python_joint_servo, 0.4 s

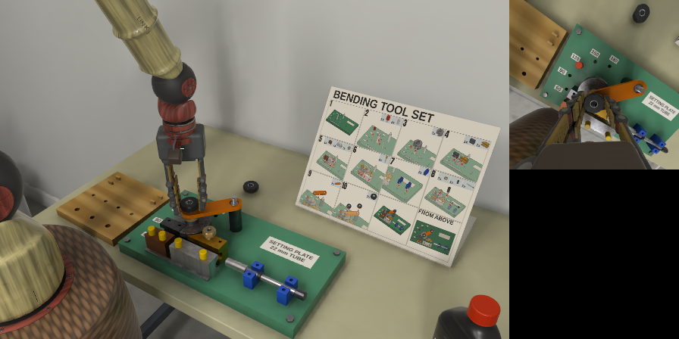R joints -11 -4 43 114 0 27 -40, 408 77 128, 0 0 -100, 78 -62 0, 39. Torso joints 274. Base. Camera -3 -655 754, 53 65 -55, 76 -65 -3
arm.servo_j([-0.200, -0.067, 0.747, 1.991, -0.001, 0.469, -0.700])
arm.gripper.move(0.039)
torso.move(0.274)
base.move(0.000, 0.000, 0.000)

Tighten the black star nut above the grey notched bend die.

arm.servo_j([-0.202, -0.066, 0.746, 1.994, 0.001, 0.467, 0.216])
arm.gripper.move(0.030)
